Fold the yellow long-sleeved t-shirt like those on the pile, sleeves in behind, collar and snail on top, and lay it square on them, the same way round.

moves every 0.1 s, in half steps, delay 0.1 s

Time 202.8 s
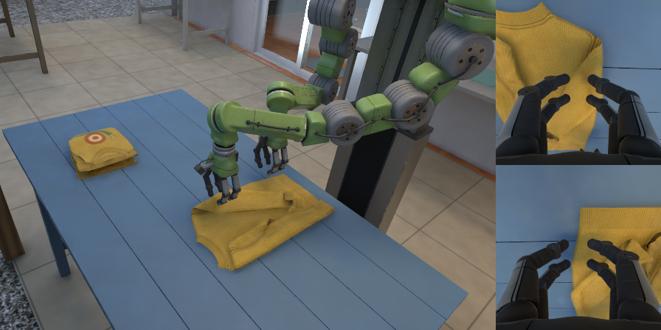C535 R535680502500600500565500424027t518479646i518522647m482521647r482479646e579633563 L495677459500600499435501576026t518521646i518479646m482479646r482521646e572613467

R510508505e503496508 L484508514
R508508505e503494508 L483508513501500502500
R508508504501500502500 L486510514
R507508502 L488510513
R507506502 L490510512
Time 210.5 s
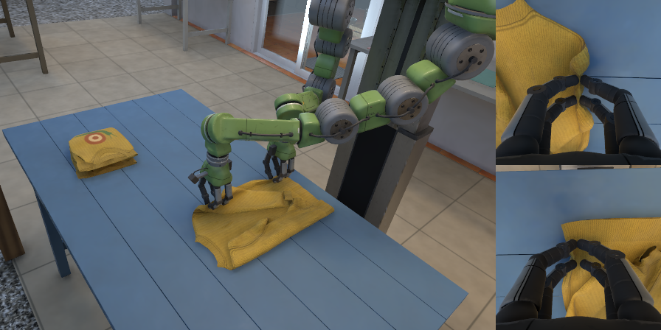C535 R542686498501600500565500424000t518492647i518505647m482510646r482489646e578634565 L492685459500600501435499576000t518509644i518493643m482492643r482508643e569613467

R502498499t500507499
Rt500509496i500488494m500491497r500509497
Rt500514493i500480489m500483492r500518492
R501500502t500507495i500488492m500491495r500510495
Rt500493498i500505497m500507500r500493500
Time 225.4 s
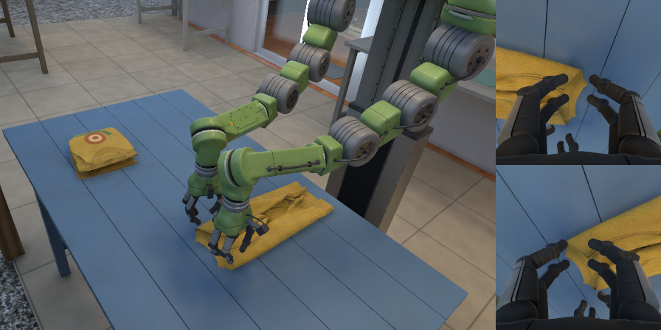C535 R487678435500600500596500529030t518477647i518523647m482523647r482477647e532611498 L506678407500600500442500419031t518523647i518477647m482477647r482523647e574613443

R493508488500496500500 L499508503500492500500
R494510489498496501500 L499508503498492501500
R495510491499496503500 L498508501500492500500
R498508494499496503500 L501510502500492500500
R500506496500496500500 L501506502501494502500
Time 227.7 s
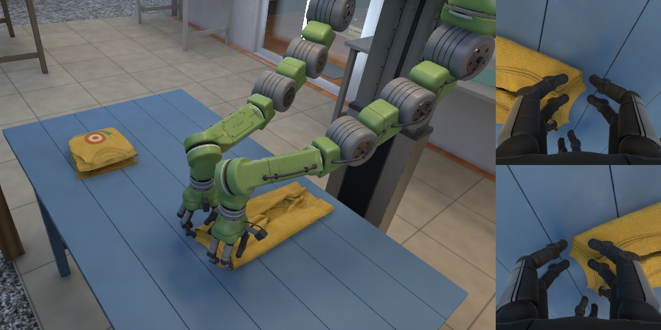C535 R485686431500600500594500535030t518477647i518523647m482523647r482477647e529608493 L505686408500600500451500413031t518523647i518477647m482477647r482523647e573613443

R505516502 L504514505
R503510503 L503512503
hold
R501500504
Ri500501500
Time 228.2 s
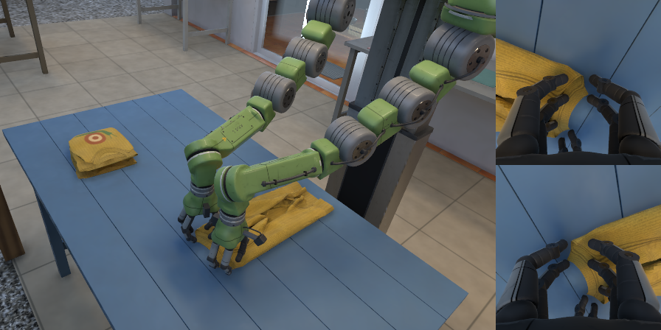C535 R485689431500600500594500535030t518477647i518522647m482523647r482477647e529608493 L505689408500600500451500413030t518523647i518477647m482477647r482523647e573613443

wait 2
Ri500501500
R503500503 L503502501
R503502503 L503506503
R503504503 L503508503
L503508503
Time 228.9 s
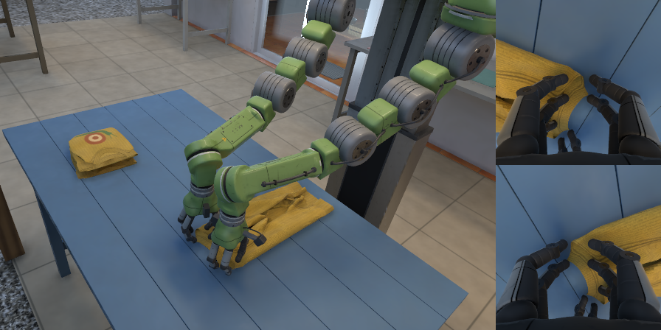C535 R485689431500600500594500535030t518477647i518523646m482523647r482477647e529608493 L505689408500600500451500413030t518523647i518477646m482477647r482523647e573613443

R501502502500498500500
R501504502i500502501 L503508501
Rm500501500
Ri500502501 Li500499501
L505508502
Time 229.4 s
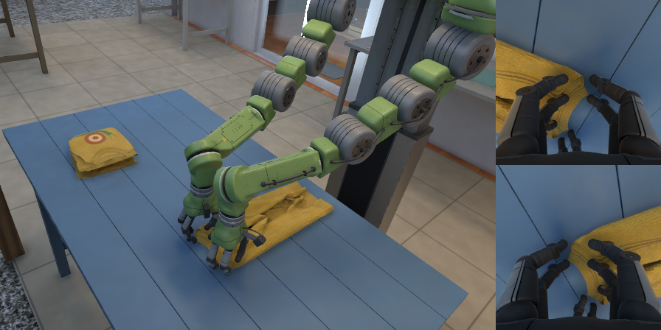C535 R485689431500600500593500535030t518477647i518523646m482523647r482477647e528607492 L505690408500600500451500413030t518523647i518477646m482477647r482523647e572612443

R503506503
hold
Rt500501500m500499500r500501500 Lt500498500i500501501m500502500r500498500
Rt500505498i500495499m500494498r500507498 Lt500496499i500504500m500506499r500494499
R504504505t500504500i500498501m500497500r500504500 L506508504t500499500i500499501m500501500r500499500
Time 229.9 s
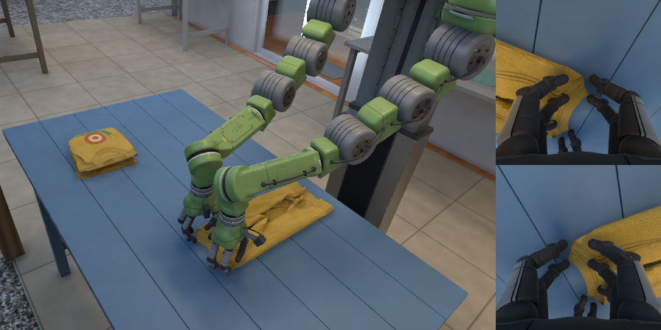C535 R485689431500600500594500535028t518478647i518522646m482522646r482478647e529608492 L505690408500600500451500413028t518522647i518478646m482479647r482521647e572612443

R504504505t500505498i500494499m500493498r500507498 Lt500497500i500503501m500503500r500498500
R503504503t500499501i500502501m500502501r500499501 L506508504t500492498i500509498m500510497r500490497
R503504503t500502501i500497501m500498501r500502501 Lt500499500i500498501m500501500r500499500
R504504505t500502501m500498501r500503501 L508508504t500496500i500502501m500504500r500496500
R506504504t500505500 Li500500502
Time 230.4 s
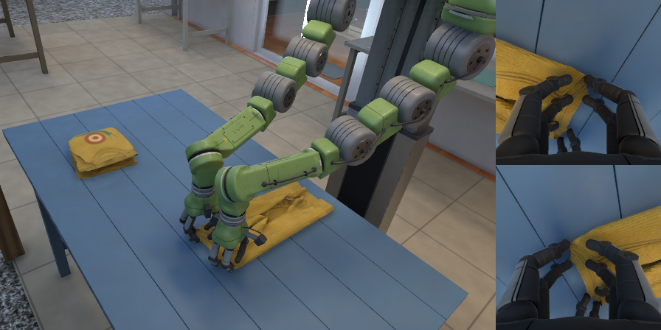C535 R486689431500600500594500535020t518482647i518518646m482518646r482483647e529609493 L505690409500600500451500413019t518517646i518483645m482484646r482516646e573613443

R506506504t500506500i500497501m500495500r500505500 L508508504t500496501m500503501r500497501
R504506505t500504500i500497501 L508508504t500496501i500501502m500503501
R504504505t500505500i500497501m500496500r500504500 L508508505t500495500i500502501m500504500r500495500
R504506505t500503500i500497501m500496500
Rt500505500i500496501m500495500r500506500 L508510504499500498500t500494499i500502501m500505500r500494499
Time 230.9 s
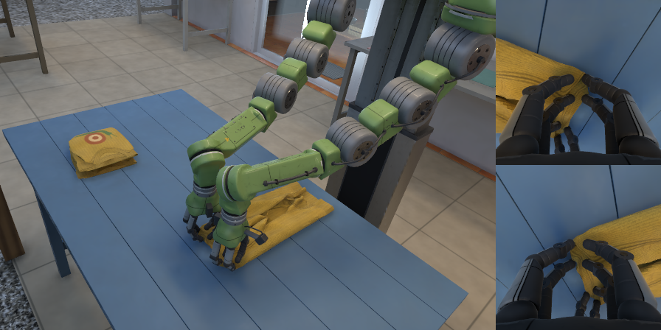C535 R487689432500600500594500535009t518489647i518514646m482512646r482488647e530610494 L506690410500600500451499413009t518511647i518486645m482488646r482512647e574615444

R504506505t500505500r500506500 L508510504t500494500r500494500
Rt500506500i500496501m500495500r500506500 Li500502502
Rt500506499i500496500m500495500r500506499 Lt500495500i500502501m500505500r500494500
Rt500506499i500496500m500495500r500507499 L505510502t500494499i500503501m500505500r500493499
Rt500507499i500501500m500493499r500507499 Lt500494499i500503501m500506500r500493499
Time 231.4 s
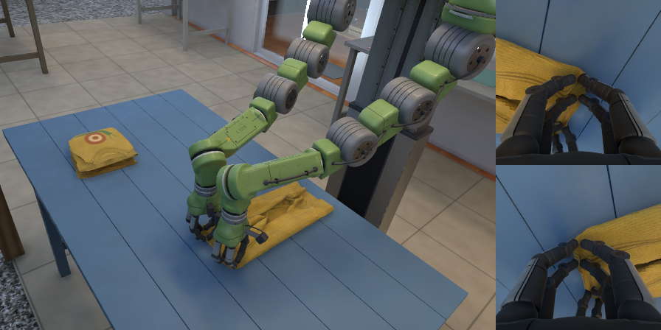C535 R487689432500600500593500535001t518494647i518511647m482509648r482493648e530610494 L506690410500600499451499413000t518505647i518489646m482491647r482507648e574615444

Rt500505498i500495498m500493497r500508497 L507510502i500499500m500506499r500493499
R501506504t500517491i500477489m500475487r500525486 L507510502t500490495i500512495m500514493r500485493
Rt500527482i500462477m500461473r500539472 Lt500478487i500528485m500531482r500469481
Rt500532478i500456470m500455466r500544465 Lt500469479i500541473m500541469r500459467
Rt500531478 Lt500469478i500542471m500541468r500459466
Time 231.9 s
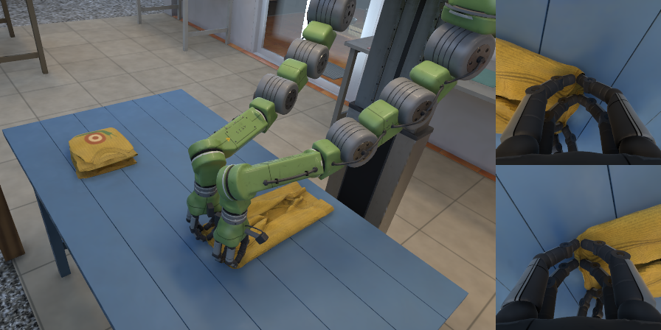C535 R487689432500600500593500536000t518496647i518511646m482508647r482494648e531611494 L506690410500600499451499413000t518500646i518489645m482495646r482504647e574615444

Li500541472
Ri500457470
Lt501472480
R501502504t500527481i500460474m500459471r500540470 L506504504t501476483i500537476m500537473r500462471
R501498504t500509492i500479489m500479487r500520486 L506498504502502499500t500494494i500519490m500517488r500483487
R500492506501498502500t500485499i500506499m500508498r500490498 L505494502502504499500t500518500i500492500m500488499r500513498
R502486506499496503500t500475500i500520501m500522499r500476499 L505488502500506500500t500524501i500480502m500475501r500526500
R503484503498494501500t500473501i500525502m500526501r500473500 L505482502500506500500t500529501i500475502m500476502r500529501
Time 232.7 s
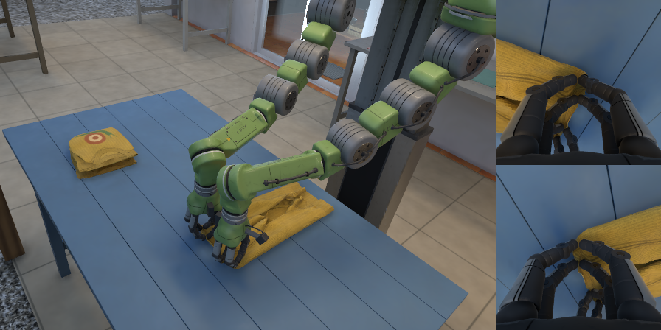C535 R487688432500600500593500537013t518484646i518514645m482513645r482488645e532612495 L506689410500600500449500414012t518514645i518486645m482487645r482512645e575616445

R504486505500492500500t500484501i500518502m500520501r500479501 L506484504500506500500t500522501i500481502r500520502
R502490506500492500500t500495500i500507500m500508500r500492500 L506490504500508500500t500509500i500493500r500508500
R504494505500492500500t500501500m500501500r500499500 L506494504500510500500t501500500m500497500r500501500
R504494505500490500500m500499500 L506494504500510500500t500497500i500501500
R505494507500490500500r500501500 L506494504500510500500i500501500
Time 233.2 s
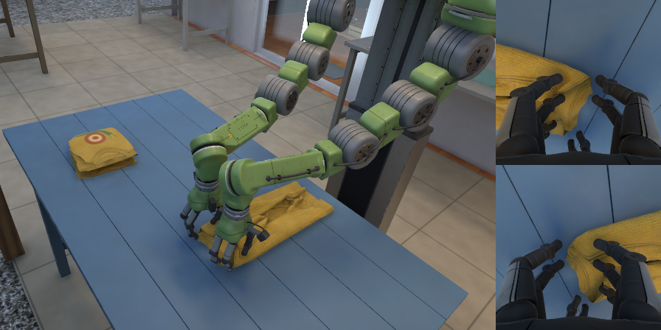C535 R488686433500600500590500544046t518469647i518531646m482531646r482468646e532612496 L507686411500600500442500418047t519532647i518469647m482470647r482531647e576617445

R505496507500492500500r500501500 L506496504500508500500t500499500
R507496506500492500500 L507496506500508500500
R507498506500494500500 L507496506500506500500
R504498505500494500500 L506498504500506500500
R503498503
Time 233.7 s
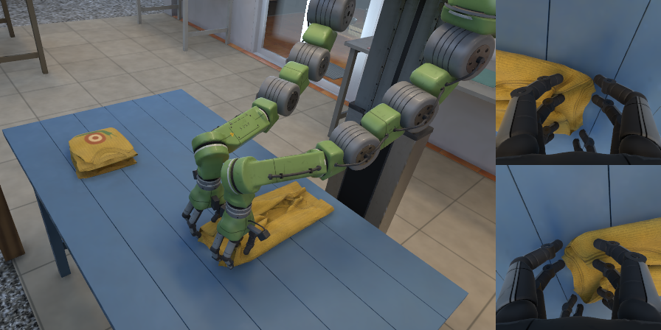C535 R489685434500600500587500550046t518469647i518531646m482531646r482469646e533613497 L508686412500600500437500422046t518531647i518469647m482470647r482531647e577618446

L503498503
hold
R501498504
hold
R503498503500498500500t500501500i500499500m500499500r500502500 L503498501502502499500t500499500i500502500m500502500r500498500
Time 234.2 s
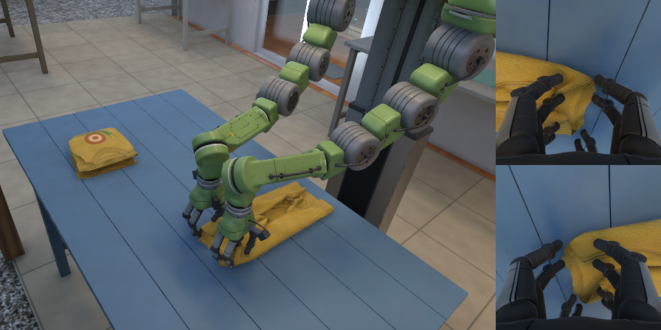C535 R489685434500600500586500550046t518469647i518531646m482531646r482469646e533613498 L508686412500600500437500423045t518531647i518469647m482470647r482531647e578618446

R506498500499494498500t500507498i500491498m500491498r500510498 L501498504504506500500t500493499i500510498m500510498r500490498
R508500499500492496500t500502500i500498500m500498500r500502500 L500498506504508500500t500498500i500503500m500503500r500497500
R510500498500490494500t500508498i500490498m500490498r500510498 L501500508506510500500t500492499i500511498m500511498r500490498
R510498498499486492500t500498501i500502501m500502501r500497501 L500500506508514499500t500502501i500497501m500496501r500503501
R508498499498484490500 L501498504510516498500
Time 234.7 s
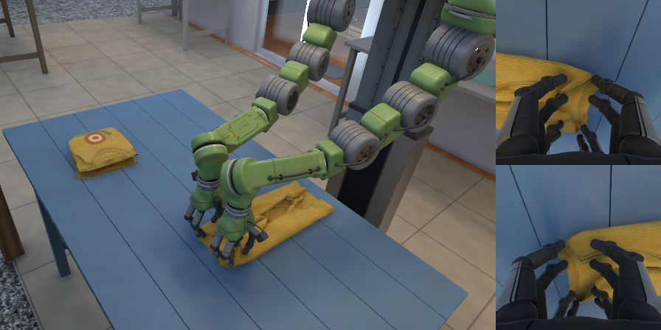C535 R490686434503600500583497556033t518475646i518524645m482524645r482476645e533612497 L508686413501600504431504427032t518525646i518477646m482478646r482523646e577617445

R505500502501488491500 L501498504508514499500i500494501
R505502502500494496500 L503502503t500502500
R503504501 L503506503
R503508501i500501500 L503508501r500501500
R503510501 L503508501
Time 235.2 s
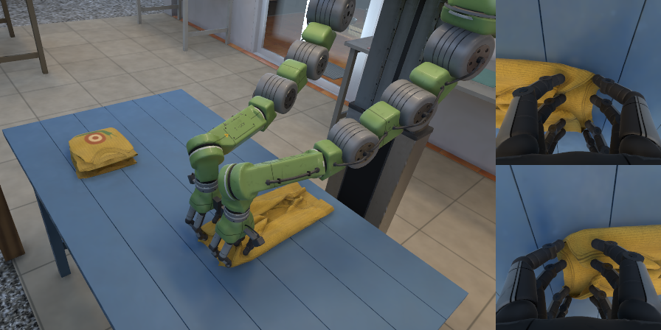C535 R491687433508600500578493562040t518472647i518528646m482528646r482472646e530610495 L508687413502600509426507433041t518529647i518472647m482472647r482528647e575614443

R503510503 L503508501
R503508503 L503506501
hold
hold
Lm500499500
hold
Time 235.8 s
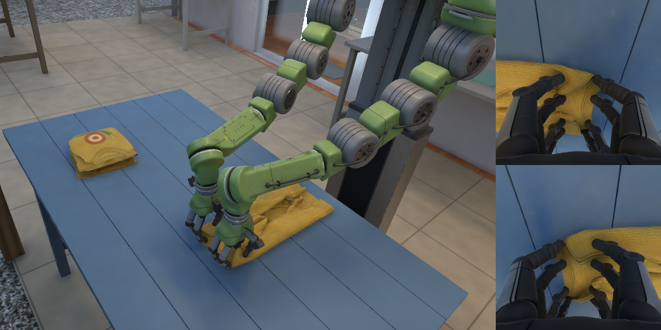C535 R491689433508600500578493562041t518472647i518528646m482528646r482472646e530610495 L508689413502600509426507433041t518529647i518472647m482472647r482528647e575614443

L503502503
R501502504 L503504503
R501504504 L503506503
R503504503 L503508501
R503506503 L503510503
Rm500501500 Lm500498500
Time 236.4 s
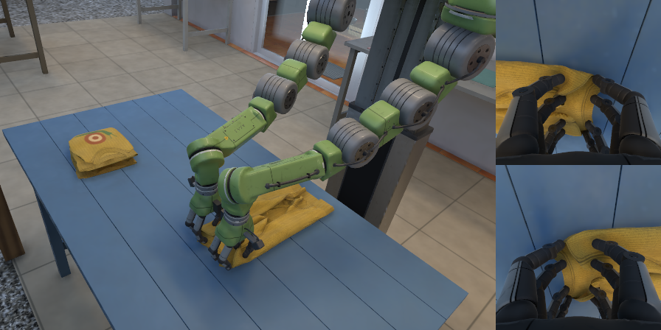C535 R491689433508600500578494562040t518472646i518528646m482528646r482472646e530610495 L508690413502600509426507433040t518528646i518471647m482472646r482528647e574614443

Lm500499500
R503508503
Rt500499500 L503510503
Rt500498501i500500501
R503508503
Rt500498501r500499500 Lt499502501
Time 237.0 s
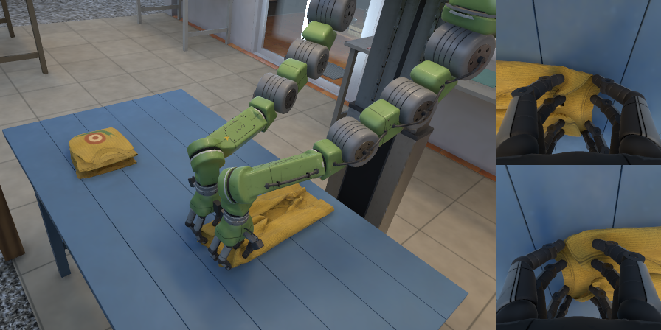C535 R491689433507600500578494562040t518472646i518529647m482528646r482472646e530610495 L508690413502600508426507433040t519527646i518471646m482472646r482528647e574614443

R504510505t500501500i500497500m500498500r500503500 Lt500501501m500501500r500499500
Rt500507498i500488497m500489497r500512497 L506508504t500494499i500509498m500509498r500490498
R504508505t500513496i500480493m500481494r500520494 Lt500488497i500518495m500518495r500481495
Rt500513496i500480493m500481494r500519494 L506510504t500483495i500524493m500523493r500477492
Rt500512497i500482494m500484495r500516495 Lt500483495i500524492m500522492r500478492
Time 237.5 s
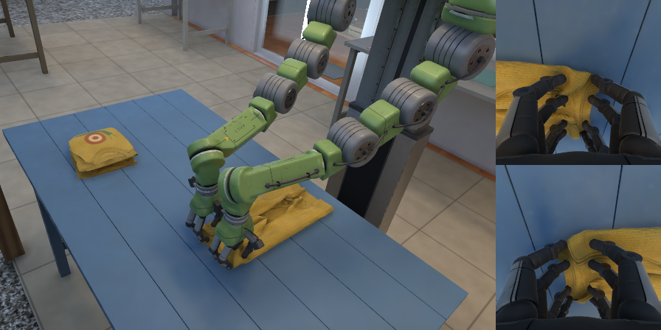C535 R491690433508600500578494562027t518479644i518521645m482520644r482482644e530610495 L508690413502600508426507433030t519523645i518477645m482479645r482520645e574614443

R504502505t500505500i500493500m500494500r500505500 Lt500491498i500512497m500510497r500490497
R506502504t500501502i500499502m500500502r500499502 L508504504t500498501i500503501m500502501r500498501
R506504504t500499502i500502503m500502503r500497503 L508506504t500500502i500499503m500499503r500501503
R504506505t500499502i500503502m500503502r500497502 Lt500501502i500497503m500497503r500503503
R504508505i500503502m500503502r500497502 L505510502t500501502i500496503r500503502
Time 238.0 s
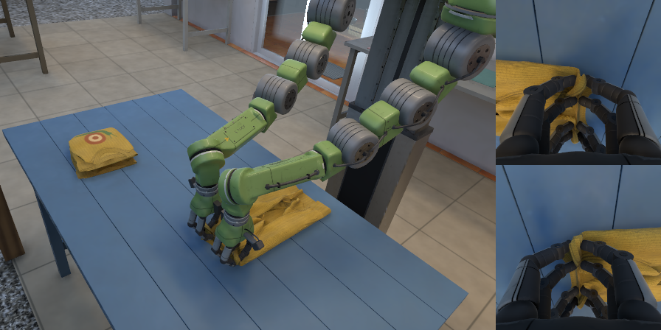C535 R491690434508600500578494562008t518486644i518510643m482511644r482489644e530611495 L508690414501600508426507433005t519513644i518491642m482491643r482509643e575615444

R503510503t500499501i500503502m500503501r500497501 Lm500497502r500503502
Rt500498501i500503502m500503501 Li500496503r500503502
Ri500504502m500503501r500498501 Lt500503501i500495502m500497501r500503501
R507510506t500495502i500506503m500505502r500495502 L508512504t500505502i500493503m500494501r500505501
Rt500492502i500509503m500508502r500492502 L508510504t500509502i500489503m500491501r500509501
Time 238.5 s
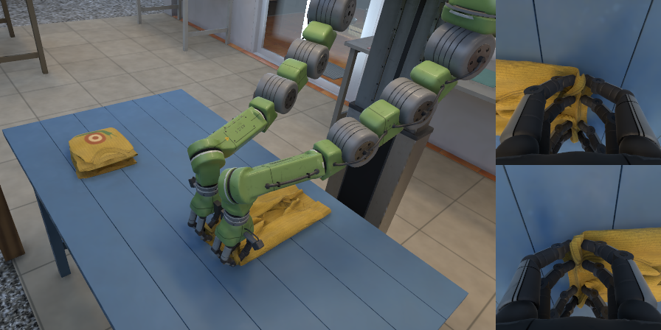C535 R491690433507600500578494562009t518487644i518512644m482513645r482487645e530611495 L508690414502600508426507433007t519512644i518490643m482488645r482512645e574614443

Rt500492502i500510503m500509502r500491501 Lt500510502i500488503m500490501r500510501
R504510505t500491502i500511503m500508502r500492501 Lt500510502i500488503m500491501r500509501
Rt500492502i500511502m500507501r500493500 Lt499510502i500488503m500493501r500508501
Rt500492502i500511502m500506501r500495501 Lt499510502i500489503m500495501r500504501
Rt500493502i500510502m500505501 L505510502t499510503i500489504r500503501
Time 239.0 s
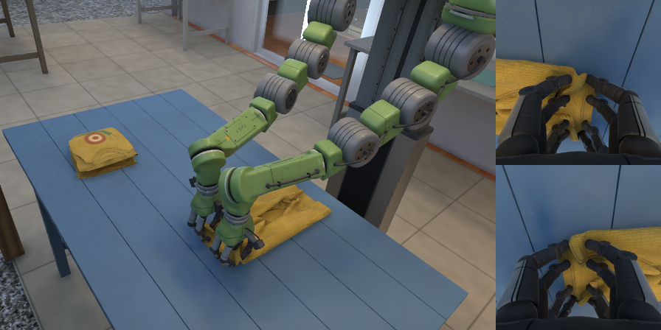C535 R492690434507600500578494562023t518480645i518519645m482521646r482478646e531611495 L508690414502600508426507433021t518519645i518481645m482477646r482522646e575614444

R504510505t500498501i500501501m500499500r500501500 Lt500504502i500495502m500499500r500501500
Rt500506498i500488497m500487496r500512496 Lt500494499i500509498m500512497r500489497
R504510505t500515495i500477492m500476491r500523491 L508512504t500484495i500523492m500525491r500476491
Rt500520492i500471487m500470486r500529487 L508510504t500477490i500532485m500533484r500468485
R504506505t500519492i500473487m500474487r500526487 Lt500478490i500531484m500530484r500470484
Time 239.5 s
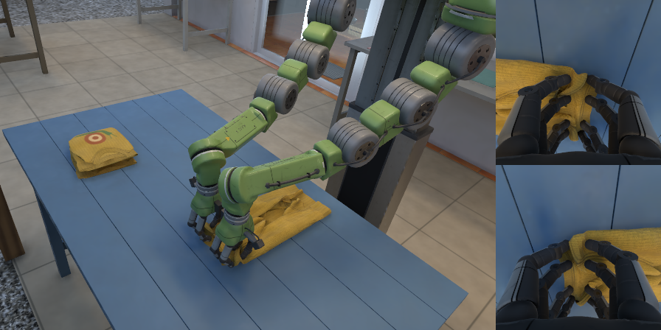C535 R492690434508600500578494562006t518488643i518510642m482509642r482490642e531611495 L508691414502600508426507433006t518512643i518490642m482491642r482509642e575615444

Rt500513495i500482493m500482492r500517493 L505504502t500485494i500520491m500519491r500481491
R505506507t500508498i500489497m500488496r500511497 L506506504t500491497i500512496m500511496r500489496
Rt500505499i500493499m500493498r500507499 Lt500495499i500507499m500507499r500494499
R504508505t500503500i500497500m500496500r500503500 L506508504t500497500i500504500m500503500r500497500
R504510505t500502501i500499501m500499501r500501501 L505510502t500499501i500501501m500500501r500500501
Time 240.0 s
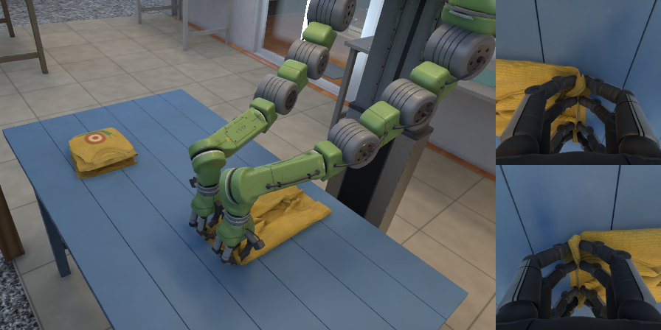C535 R492690434508600500578494562003t518489644i518507643m482508643r482491643e531611495 L508691414502600508426507433003t518511644i518492642m482492643r482508643e575615444

Rt500501500i500500501m500499500
Rt500499501i500503502m500502501r500498501 L508512504i500499501m500499501r500501501
R507512506t500498502i500504503m500503502r500497502 Lt500496499i500504499m500503499r500497499
Rt500501500i500499500m500498500r500502500 L508512505t500493498i500509498m500508497r500492497
Rt500505498i500493498m500492497r500508497 L508510505
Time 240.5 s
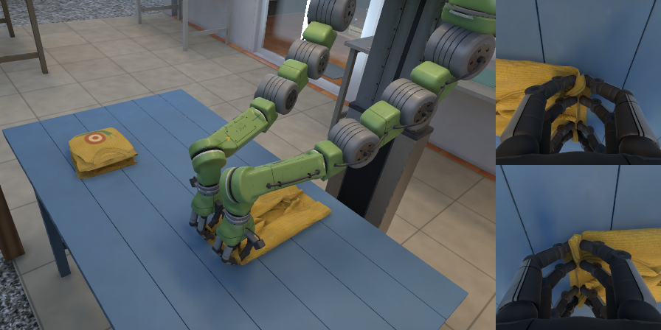C535 R492690434507600500578494562005t518488645i518509644m482510645r482489645e531612496 L508690414501600508426506433004t518511644i518491643m482492644r482509644e575615444

R507510506t500504499i500494499m500493498r500507498 Li500508498m500507497
Rt500508498i500490497m500489496r500511496 Lt500488495i500514494m500514494r500486494
R505510507t500513495i500483492m500482491r500518491 Lt500484493i500519491m500519491r500481491
Rt500521489i500472484m500472483r500529483 L508512505t500477488i500528483m500527483r500472483
R507510508t500521489i500471483m500471482r500530482 L508510505t500474485i500532478m500532478r500467478
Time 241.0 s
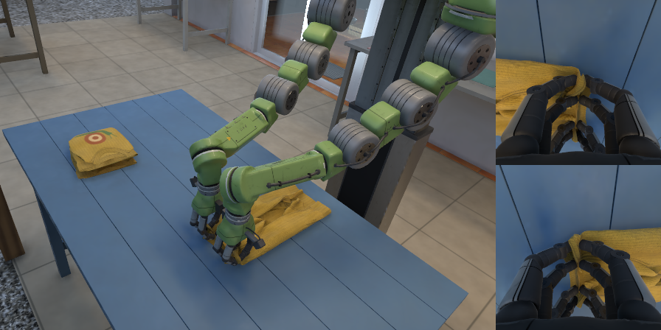C535 R492690434507600500578494562002t518490645i518508644m482507645r482491645e531612496 L509690414502600508426506433002t518511645i518492644m482493644r482508644e576616444

Rt500525485i500466477m500466476r500535476 L510510505t500473484i500534477m500533477r500466477
Rt500526484i500466476m500465475r500536475 L510510505
R507508508i500465476m500464475 L508510505
hold
hold
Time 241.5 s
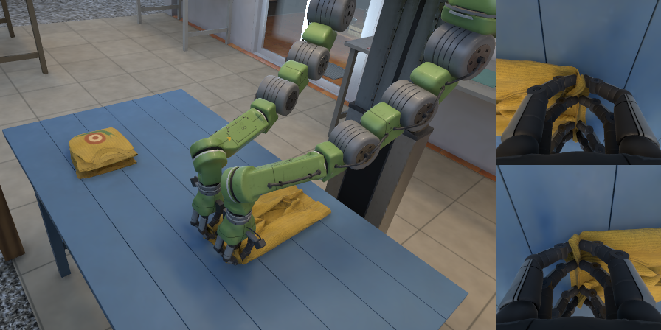C535 R493690435507600500578494562001t518490645i518507644m482507644r482491645e532613497 L509690415501600508426506433002t518510645i518492643m482493644r482508644e576617445

R504510505
hold
R504508505
L508512504
hold
hold
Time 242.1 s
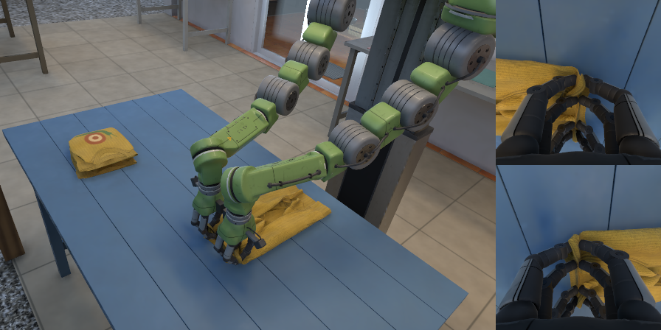C535 R493690435508600500578494562001t518490645i518507644m482507644r482491645e532613496 L509690415501600508426506433002t518510645i518492643m482493644r482508644e576616445

R507500508 L511504507
R510492509 L514496510
R510484509 L514488510
R510478509 L512480508
R513476512 L512474508
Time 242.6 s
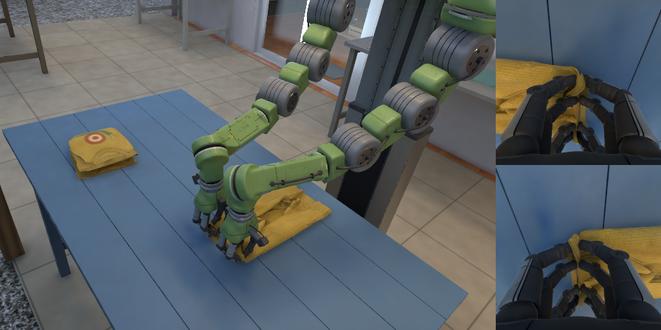C535 R494687436508600500578493562001t518490645i518507644m482507644r482491645e534614499 L511688416502600509426507433002t518510645i518492643m482493644r482508644e579619446

R513474512498500501500 L514474510499500503500
R513474512 L515472512
R515472512 L515472512
R515470512501500502500 L515470512
R516472513499500503500 L516472513498500501500
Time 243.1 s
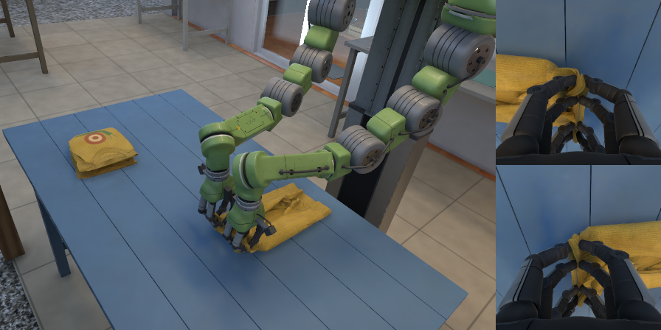C535 R497681438507600499578495562001t518490645i518507644m482507644r482491645e536616502 L514682419500600508426506433002t518510645i518492643m482493644r482508644e583622448

R518470515 L518470515
R519470516498500501500 L521470516499500503500
R521470518498498501500 L521468516499500503500
R521470518499498503500 L521470518
R524470519499500503500 L522470520499500503500
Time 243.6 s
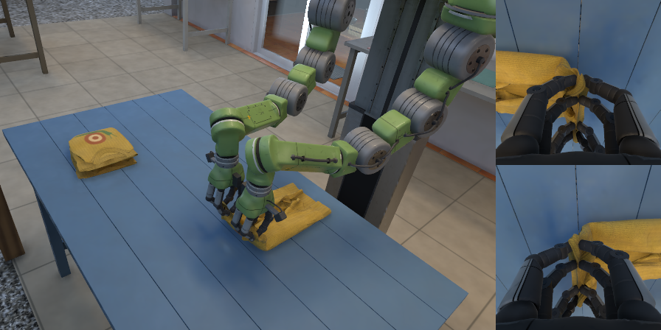C535 R502672443505600497578498563001t518490645i518507644m482507644r482491645e542618509 L519673423498600506426503433002t518510645i518492643m482493644r482508644e589624452

R524472519499500503500 L524472519497500503500
R525472521497500503500 L527472520497502503500
R527472522497500503500 L527472522497502503500
R528474524497500503500 L530474523497500503500
R528476524497500503500 L530476523497500503500
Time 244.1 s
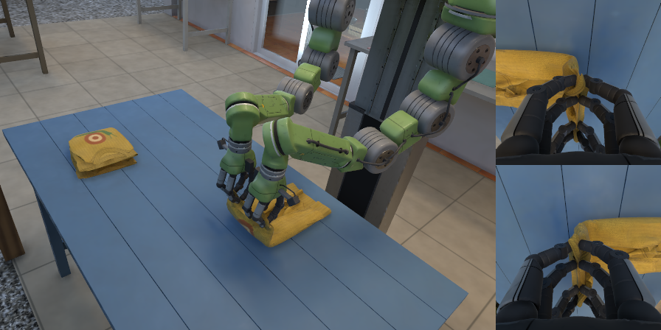C535 R508665448502600494578503563001t518490645i518507644m482507644r482491645e548620516 L526666428494600503426498433002t518510645i518492643m482493644r482508644e596626457

R531478525497498503500 L530478523497500503500
R531482525497498503500 L531480525497500503500
R532484524495500504500 L531484525498500505500
R531486527496500506500 L532486524496502506500
R531488527496500506500 L533488526496502506500
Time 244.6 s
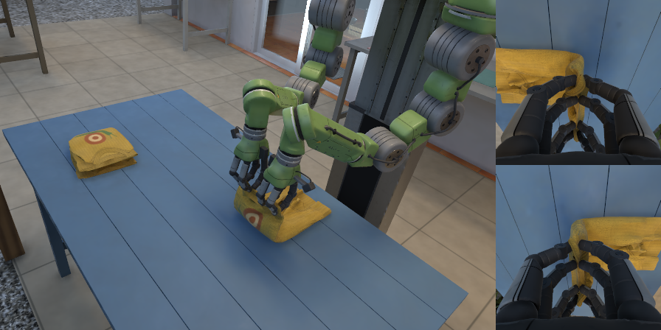C535 R515661454498599490577508563001t518490645i518507644m482507644r482491645e553621523 L532661434490599501426493434002t518510645i518493643m482493644r482508644e603628461

R533490526495498504500 L533490526496500506500
R533494526495498504500 L533494526495500504500
R533496526495500504500 L533496526495500504500
R533500526496500506500 L533500526496502506500
R531502527496500506500 L533502526496502506500
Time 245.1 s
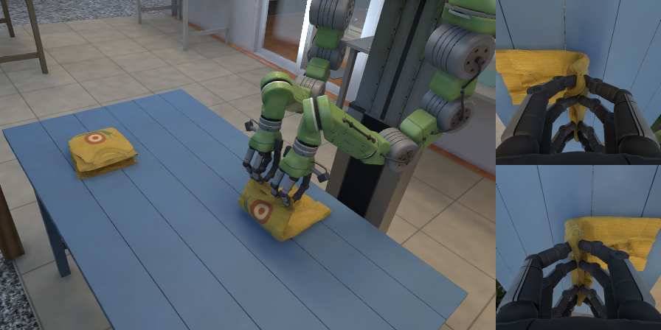C535 R524659460494599485577515563001t518490645i518507644m482507644r482491645e560624533 L541659441485599496426486435001t518510645i518493643m482493644r482508644e614631467

R531506527496500506500 L532506524496500506500
R531508525495498504500 L531508525496500506500
R530510523495498504500 L531510525496500506500
R530512523496500506500 L528512524496500506500
R528516524496500506500 L528516524498502505500
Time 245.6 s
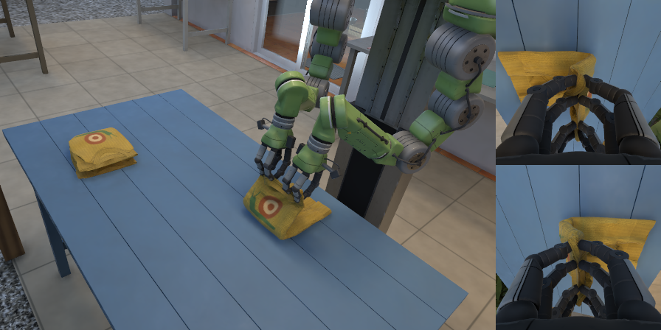C535 R532661467488597480575522562000t518490645i518506643m482507644r482491645e568629546 L549662448478597491427478436001t518510645i518493643m482493644r482508643e628636472

R527518522495498504500 L527516522498502505500
R527518522495498504500 L527518522496500506500
R525518521495500504500 L525520521496500506500
R524520519497500503500 L524522519498500505500
R521522518497500503500 L523522517498502505500
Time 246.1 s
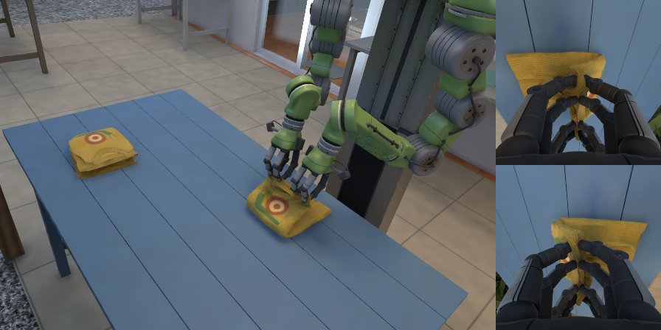C535 R538666472485596476574527562000t518490645i518506643m482507644r482491645e571631555 L555666452474596489427473437001t518510645i518493643m482493644r482508643e638639475

R521524518497500503500 L521522516497502503500
R519524516495500504500 L519522516497500503500
R518524515495498504500 L518524515497500503500
R517522513497498503500 L517524513498500505500t500473484
R516522513497500503500 L515522512498500505500
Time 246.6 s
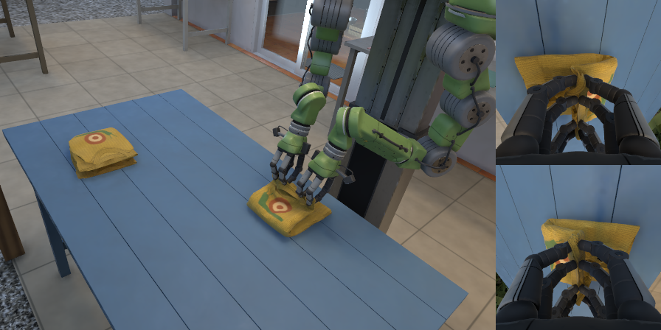C535 R543673477481594472572532561000t518490645i518506643m482507644r482491645e573633566 L560673457470594486428468438001t519510645i518493643m482493644r482508643e651640476

R513522512497500503500 L515522512497500503500
R512522510 L514522510497500503500
R512520508499500503500 L512520508
R510520509499500503500 L510518509499500503500
R507518508 L509518507m500534477
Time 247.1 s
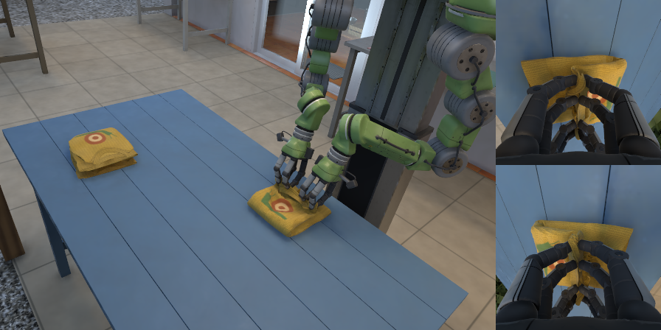C535 R546678479479593471571535561000t518490645i518506643m482507644r482491645e573633572 L563679459467593484429465439001t519510645i518493643m482493644r482508643e658639476

R507518508498500501500 L509518507499502503500
R507516506497500503500 L508516505
R506510504 L505510502r500466477
hold
L500500500
